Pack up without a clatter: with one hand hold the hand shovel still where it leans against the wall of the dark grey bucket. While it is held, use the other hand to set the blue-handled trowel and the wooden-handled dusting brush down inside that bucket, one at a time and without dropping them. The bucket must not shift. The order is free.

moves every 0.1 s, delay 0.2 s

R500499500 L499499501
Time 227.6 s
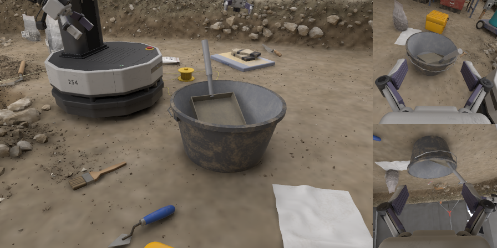C530 R414547480570571502502494600096e336447450 L553541573486525404402484510096e516462630

hold
R500501498499500501500
R499503494498499502500
R500505489496498504500
R500508485495498506500 L500500500
R501509480493498508500
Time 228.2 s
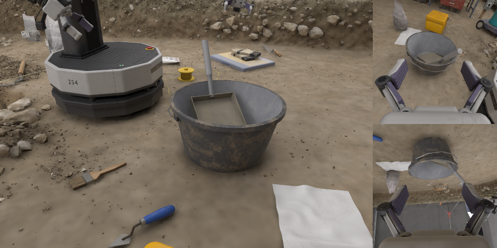C530 R415549476567574501501498600096e339446448 L553541573486525404402484510096e517462630

R500510476492496511500
R500511473491495513500
R500512469490495514500
R500510466489494516500
R500508464488493518500e544488480
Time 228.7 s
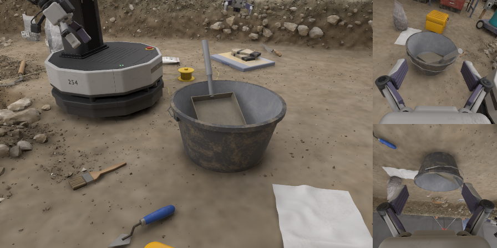C530 R415555464553585494493511599096e353443440 L553541573486525404402484510096e516462630

R500506464488492520500e543488483
R500502464489491521500
R500498465490491522500
R501493466490491523500 L499499501
R502489469491491523500
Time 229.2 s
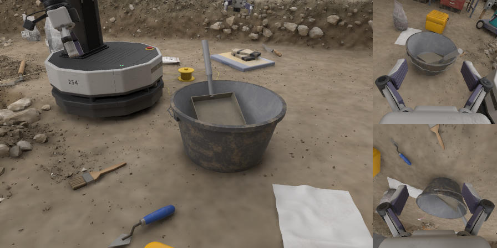C530 R417558443519596480469525592096e376437432 L553541573486525404402484510096e517462630

R504485473493491523500
R505483479496492522500
R506481483497493521500
R506480487498494519500
R507480491499495517500
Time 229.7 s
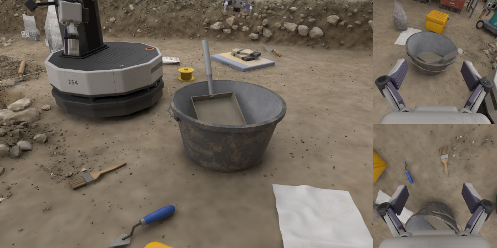C530 R420551431486595471446518583096e401427430 L553541573486525404402484510096e517462630

R508481496501496515500
R508483499502496513500
R507485500502497510500
R505488501501498508500
R503491501501499505500
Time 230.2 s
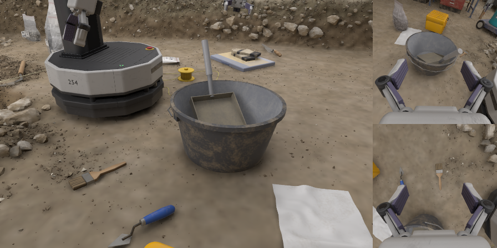C530 R424543429468590470438504579096e417420434 L553541573486525404402484510096e517462630

R501495501501499503500
R500497501500500501500
hold
hold
hold
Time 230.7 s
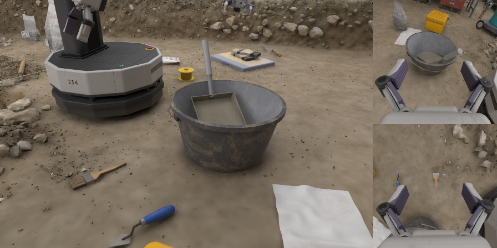C530 R425541429464588471437500578096e421418435 L553541573486525404402484510096e517462630

hold
hold
R499498501
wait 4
R499500501
R499501501
R499503500e504505501 Le501502499
R499504500e503507501
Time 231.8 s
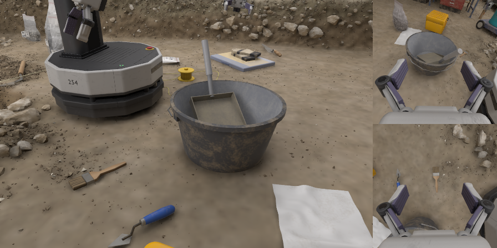C530 R425541429463588471437500578096e421418435 L553541573486525404402484510096e517462630

R499505501e503508501 Le502501499
R500506501e504508501 Le502500499
R500508501e504510501 L499498501e503501499
R499509500e504511501 Le503501499
R499509500e504512501 Le502501499
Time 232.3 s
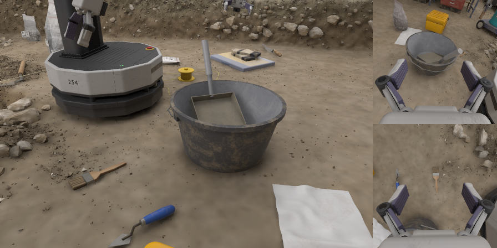C530 R425546429464588471437500578096e421422435 L553540573487525404402484510096e518460630

R499511501e504513501 Le503502499
R500513501e504515501 Le503502499
R500514501e504516501 Le503501500
R499514500e504516501 Le503502500
R499514501e503517501 Le502502500
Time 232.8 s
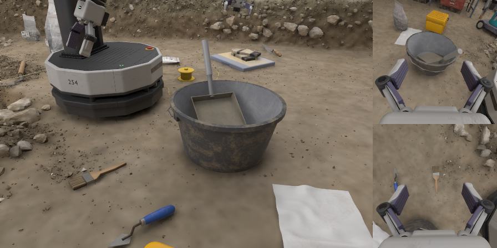C530 R425552429463588471437500578096e421429435 L553540573487525404402484510096e520459630

R499516501e504519501 Le502502500
R500518501e504520501 Le502502500
R500518500e504520501 Le502502500
R499518500e504521501 Le501503500
R499519500e505521501 Le501503500
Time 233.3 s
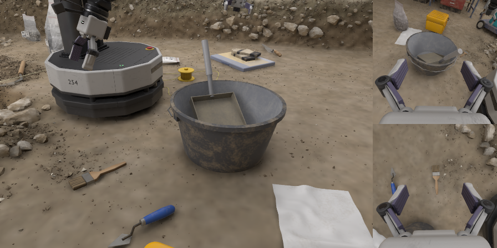C530 R425562429463588471437500578096e421439435 L553540573487525404402484509096e521458631

R499521501e507522502 Le500504500
R500521501e507522502 Le500504501
R500521501e507523502 Le500504501
R499522501e507523502 Le499504501
R499521501e505522501 Le499504501
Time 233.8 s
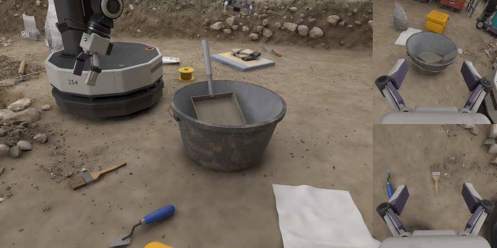C530 R425574429463588471437500578096e423450435 L553540573487525404402484510096e522458632

R499520500e504522501 Le499505501
R499518500e503521501 Le498505501
R499517501e503520501 Le498505501
R500517501e503520501 Le498505501
R500518501e503521501 Le498506501
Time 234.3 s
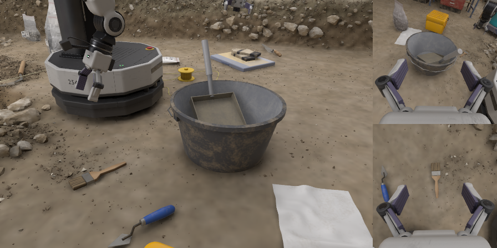C530 R425584429463588471437500578096e423461435 L553540573487525404402484510096e521459633

R500519500e503522501 Le497506501
R499521500e504523501 Le497506501
R499520500e504522501 Le497506501
R499518501e503521501 Le497506501
R500517501e503520501 Le496507501
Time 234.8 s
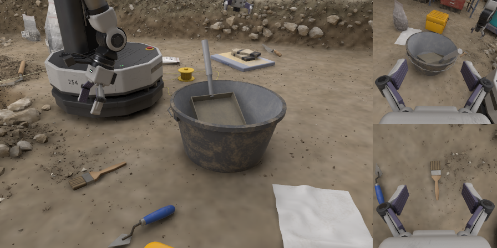C530 R425596429463588471437500578096e423472436 L553540573487525404402484510096e519460634

R500519500e504521501 Le496507501
R500519500e503521501 Le496507501
R499519500e502521501 Le495507501
R499519501e503521501 Le495508501
R500519501e504521501 Le495508501
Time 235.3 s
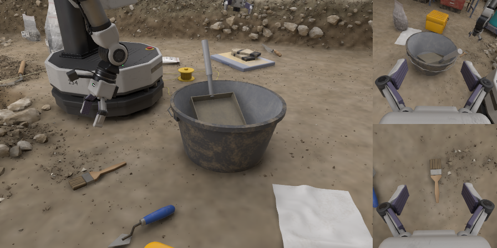C530 R425606429463588471437500578096e423482435 L553540573487525404402484510096e516462636

R500519501e503522501 Le495509501
R500519500e502522501 Le495509501
R499519500e502522501 Le494509501
R499518500e502521501 Le495509501
R500518500e502520501 Le495509501
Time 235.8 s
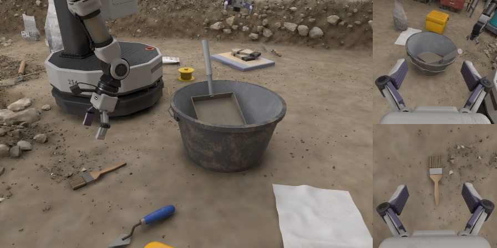C530 R425616429463588471437500578096e423493435 L553540573487525404402484510096e513465637

R500517500e501520500 Le494510501
R500516501e498520500 Le494510501
R499514501e498518500 Le494510501
R500513500e501516500 L500500501e496509500
R500513499e504515501 Le497508500
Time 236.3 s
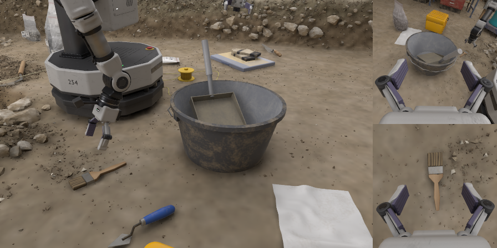C530 R425626430463588471437500578096e421503435 L553540573487525404402484510096e509468639

R500512500e504514501 Le497508500
R499511500e504513501 Le497507499
R499509500e503511501 Le498507499
R500508500e504510501 Le498507499
R500507500e504509501 Le498506499
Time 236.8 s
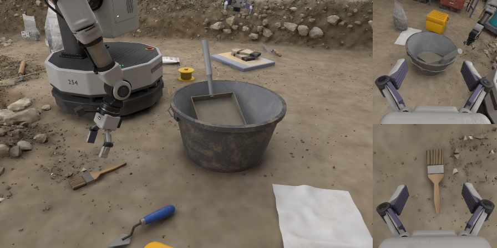C530 R424632429463588471437500578096e421509435 L553540573486525404402484510096e507471640

R500506500e504508501
R500504500e503506501
R500503501e503505501 L499501500
hold
R499500500
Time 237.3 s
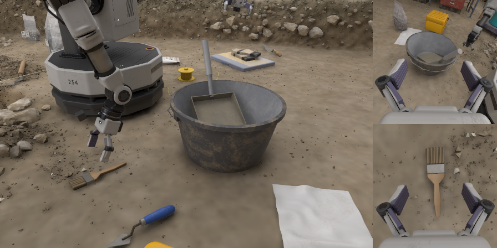C530 R425635430464588471437500578096e421513435 L553541573486525404402484510096e505472640

hold
L500500501
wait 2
R500499500500500500476 L496504495499503497500
L492509490498507494500
L487514485497511492500
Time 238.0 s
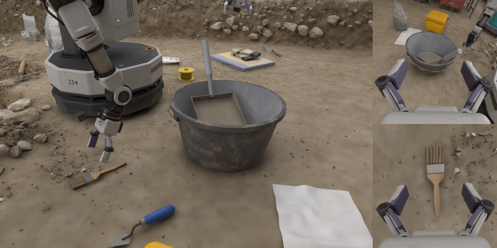C530 R425635429464588471437500578095e421513435 L552541572485525404402486511096e506473639

L485517482496513491500
L483519480495513490500
L483518480495513490500
L483518480494513489500
L483518480494514489500
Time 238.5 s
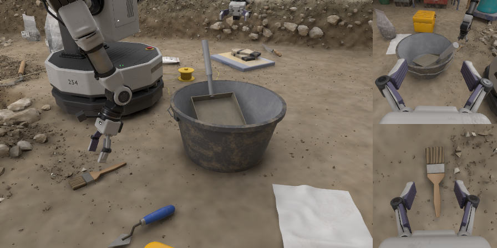C530 R425635429463588471437500578072e421513435 L545550562468523408406504533096e509481627

L484518481494513490500
L483519480494513490500
L482519480494513489500
L483519480494513489500
L484518481494512490500
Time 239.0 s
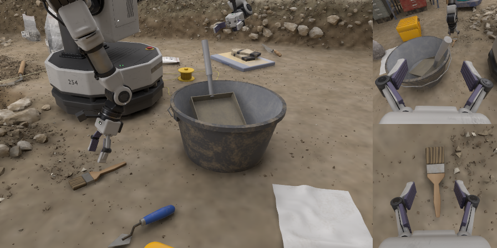C530 R425635429463588471437500578072e421513435 L536560551451522416420526554096e511492614

L483518481493511490500
L485515483494510491500
L489511488495508493500
L493506494
L497502498499501499500
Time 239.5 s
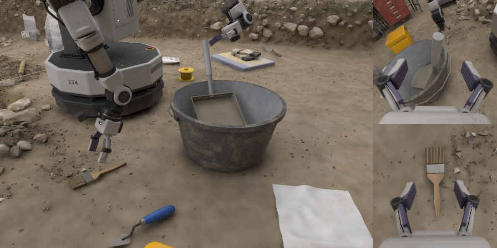C530 R425635429463588471437500578072e421513435 L529569541438523425439545565096e510501604

hold
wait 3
L500499501
L500498501
hold
hold
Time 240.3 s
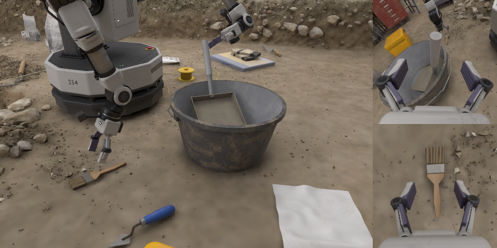C530 R425635429463588471437500578072e421513435 L529569541438523425439545565096e510501603

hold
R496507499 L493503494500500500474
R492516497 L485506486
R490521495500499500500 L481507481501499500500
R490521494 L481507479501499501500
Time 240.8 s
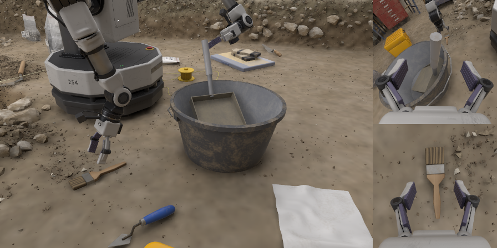C530 R423640428463588471437500578072e423515435 L525571537438523425438545565076e508501601

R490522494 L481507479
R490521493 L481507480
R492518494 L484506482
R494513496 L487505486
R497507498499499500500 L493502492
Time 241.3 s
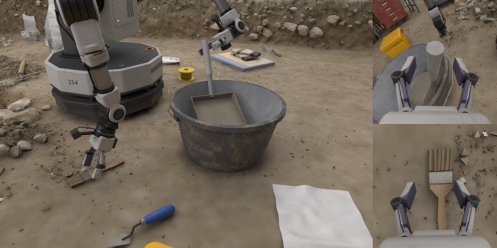C530 R418651425463588471437500578072e429524437 L516575526438523425438544565070e503502591

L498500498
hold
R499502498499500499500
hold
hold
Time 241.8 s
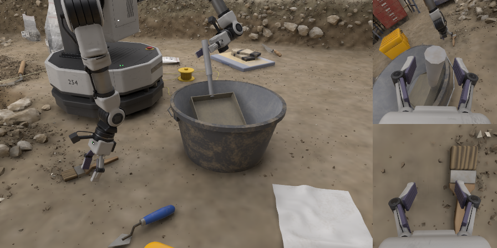C530 R417652425463588472437498577074e430526437 L515575525438523425438544564070e502503589

R498493499
R496484501498500499500
R492479506498502499500
R489482511499503500500 L499499500
R486489514500504500500
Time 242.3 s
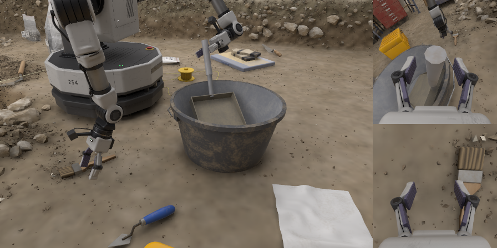C530 R416647426463588471438500578072e422522434 L515575525438523425438544565070e502503589

R484497516500504500500
R485507514500503500500
R487514512500503500500
R492517507 L500500501
R496516504
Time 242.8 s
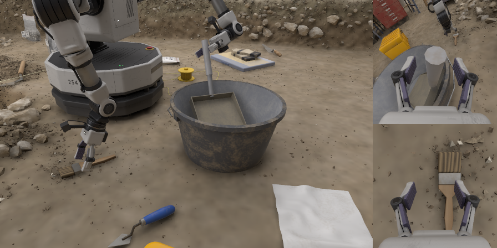C530 R408648433462588473443500582072e417523433 L515575524439523425438544564070e502503589

R499510502
R500504501500500500500
hold
hold
R501493499498501498508
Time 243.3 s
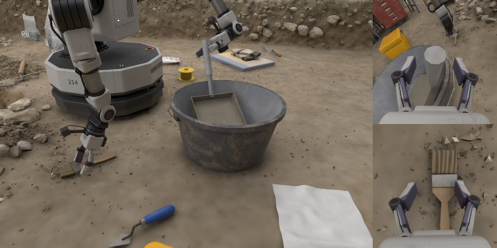C530 R407652434460588474443498582073e424527435 L515575525438523425438544565070e502503589

R500484500
R498478502
R495478505499501500500
R492482508500501500500
R490486510500501500500
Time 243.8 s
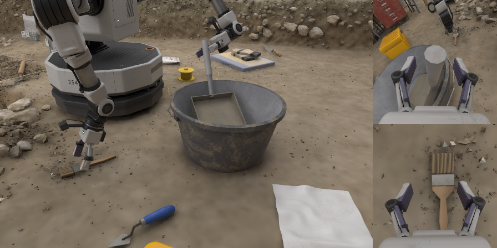C530 R406644436461588474444500583082e411522432 L515575525438523425438544564070e502503589

R493492507
hold
hold
hold
hold
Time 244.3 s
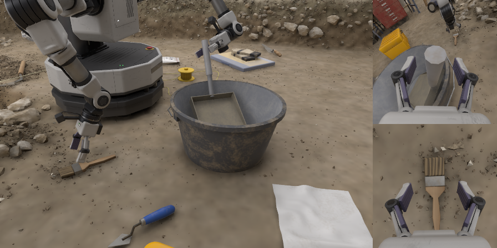C530 R404642438461588474444500583082e401522430 L515575525438523425438544565070e502503589

hold
hold
R500498499
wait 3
R499510500500500500490
R498522500
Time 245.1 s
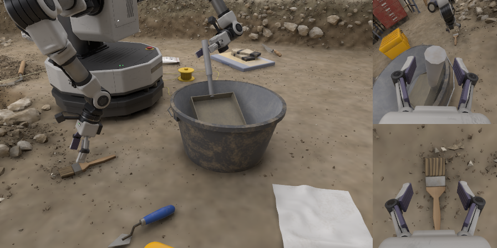C530 R404642438461588474445500583082e401522430 L515575525439523425438544565070e502503589

R498526500500499500500
R499522501
R500513501
hold
hold
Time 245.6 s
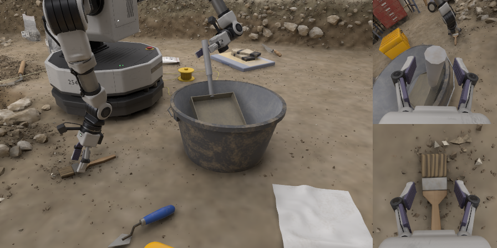C530 R403653438461588473444500583072e422528434 L515575524439523425438544565070e502503589

hold
R500499500500500500460 L499499501500500500460
R500499500500500500460 L499499501500500500460
R500499500500500500460 L500499500500500500460
R499499500500500500460 L500499500500500500460
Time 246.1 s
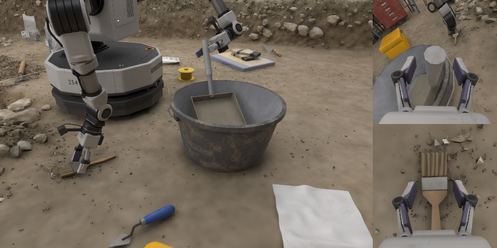C530 R403653438461588474444500583049e422528434 L515575525439523425438544565045e502503589

R499499500500500500490 L500499500500500500466
R500499500500500500490 L499500501
R500497500500500500490
R501485500
R504472502500498499500
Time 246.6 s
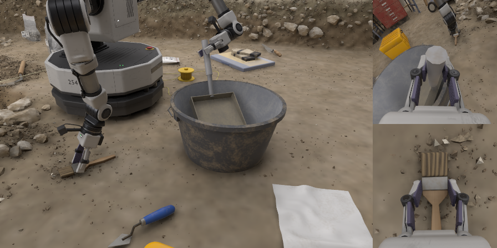C530 R403652438461588474444500583049e421528434 L515575524439523424437544564025e502503589

R519464504500493497500
R534464506500489495500
R544463508500486493500
R546464509499485492500
R546465509499486491500
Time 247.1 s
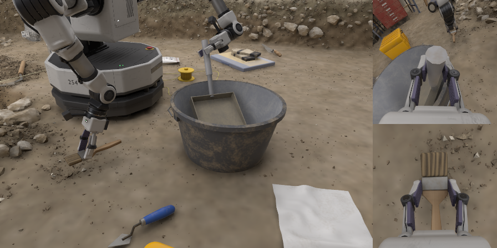C530 R418634441473591469431504572049e404517431 L515575524439523424437544564025e502503589

R546465509499486490500
R546465509499486490500
R546464509499485490500
R546463509498485490500
R546463510498486489500
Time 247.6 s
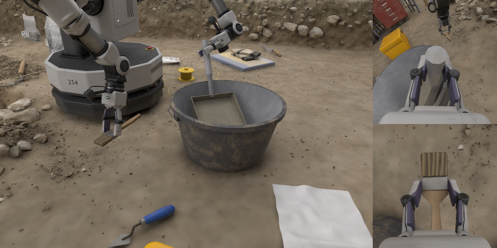C530 R440617446495593464418516555049e408503434 L515575524439523424437544564025e502503589

R546463510498486489500
R546463510498485490500
R547463509498485490500
R548464510498485489500
R549466510498484489500
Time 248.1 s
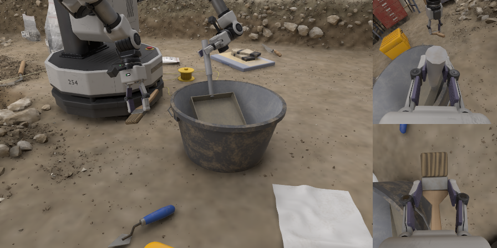C530 R463599452520591463411533532049e418484443 L515575524439523424437544564025e502503589

R550468510498484490500
R553474509500483491500
R554483509501483492500
R556496508504482494500
R556510507506482497500
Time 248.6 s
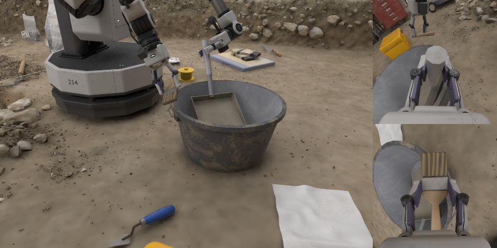C530 R490585457543585471412547506049e431469459 L515575524439523424437544564025e502503589

R551523504509483501500
R546531500510484504500
R539535495509485509500
R532535493506487512500
R528532491504489514500
